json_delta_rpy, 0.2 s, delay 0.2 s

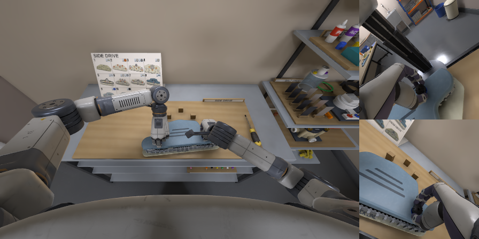R 433 -118 107, 0 0 -100, 100 0 0, 21, tips 16 27 124, 24 62 125, 7 65 127, -10 43 56, -22 42 51. L 409 101 106, 0 0 -100, 100 0 0, 20, tips 17 -29 124, 24 -63 126, 6 -65 126, -10 -43 56, -22 -41 51. Base. Head 0 54. Camera 123 2 674, 58 0 -81, 0 -100 0

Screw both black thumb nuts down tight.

{"right": {"position": {"x": 0.0, "y": -0.3, "z": -0.5}, "rotation": {"roll": -0.2, "pitch": 0.3, "yaw": 20.3}, "grip": 0.36, "thumb": {"thumb_x": -0.4, "thumb_y": -4.0, "thumb_z": 0.0}, "index": {"index_x": -0.7, "index_y": 6.7, "index_z": 0.4}, "middle": {"middle_x": 0.2, "middle_y": 6.3, "middle_z": -0.7}, "ring": {"ring_x": 0.4, "ring_y": -1.5, "ring_z": 3.4}, "little": {"little_x": -0.4, "little_y": 0.0, "little_z": 2.1}}, "left": {"position": {"x": 0.0, "y": -0.8, "z": 0.3}, "rotation": {"roll": 0.0, "pitch": -0.1, "yaw": 20.2}, "grip": 0.36, "thumb": {"thumb_x": -1.1, "thumb_y": 5.4, "thumb_z": 0.1}, "index": {"index_x": -0.5, "index_y": -7.2, "index_z": 0.3}, "middle": {"middle_x": 0.0, "middle_y": -4.6, "middle_z": 0.2}, "ring": {"ring_x": 0.1, "ring_y": 0.5, "ring_z": 2.2}, "little": {"little_x": -0.3, "little_y": 1.0, "little_z": 0.9}}, "base": {"forward": 0.0, "left": -0.2, "turn_left": -0.1}}
